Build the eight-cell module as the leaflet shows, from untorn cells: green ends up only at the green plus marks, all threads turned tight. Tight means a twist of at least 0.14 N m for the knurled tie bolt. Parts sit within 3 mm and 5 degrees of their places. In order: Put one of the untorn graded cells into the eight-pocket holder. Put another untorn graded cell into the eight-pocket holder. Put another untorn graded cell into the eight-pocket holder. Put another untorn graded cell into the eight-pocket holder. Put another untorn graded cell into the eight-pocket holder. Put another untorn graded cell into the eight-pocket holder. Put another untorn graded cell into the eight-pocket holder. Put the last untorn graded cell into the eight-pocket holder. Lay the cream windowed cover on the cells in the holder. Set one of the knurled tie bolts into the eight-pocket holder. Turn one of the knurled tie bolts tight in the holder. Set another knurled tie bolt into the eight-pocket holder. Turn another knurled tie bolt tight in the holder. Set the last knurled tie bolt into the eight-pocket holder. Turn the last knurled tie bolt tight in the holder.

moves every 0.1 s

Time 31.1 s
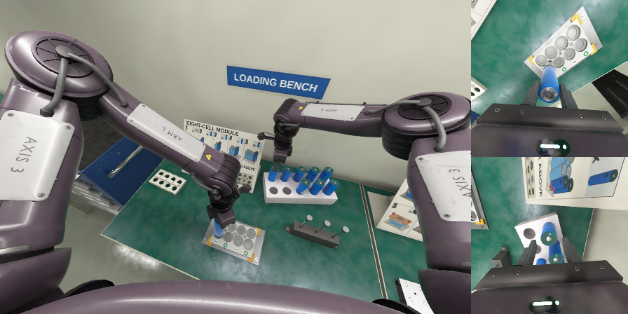C549 R548642362500600500522500597052e579540301 L488644299491599496544501410039e442522304

hold
hold
L499498499
L499498499
R498499498 L498498499
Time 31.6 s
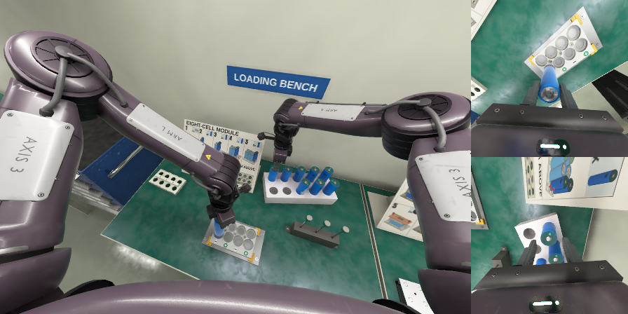C549 R548642362500600500522500597052e580540300 L488644299491599496544500410039e442522304

L498497499
hold
L499498499
hold
hold
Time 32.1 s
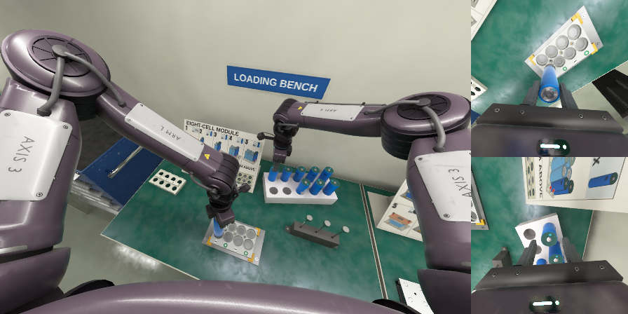C549 R547642362500600500522500597052e579540301 L487644300491599496544501410039e441522304

R499509498 L499503498
R499521498 L498509497500500499500
R499526498 L498511497
R499525498 L498509498
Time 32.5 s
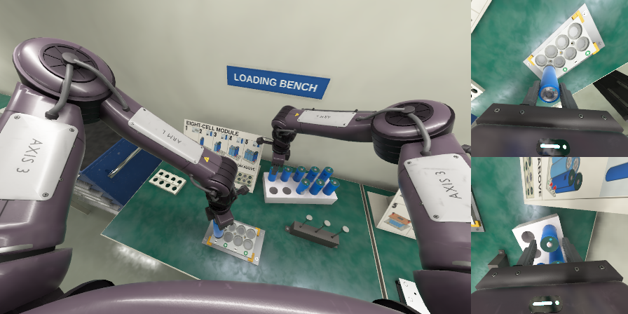C549 R547649362500600500522500597052e578544302 L487648299492600496544500410039e441525305

R499517498 L498505498
Re497510502 L499503498
L501501498e496509503
L502500499e495511503
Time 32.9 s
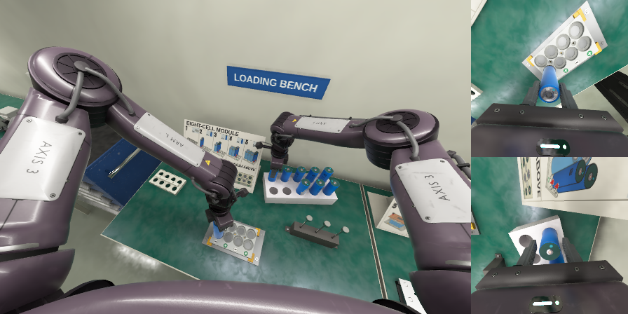C549 R547654361500600500522500597052e577548302 L487650299492600496544500410039e441528306

L502500501
L502500501
L500501499500500499500
L498502497502500497500
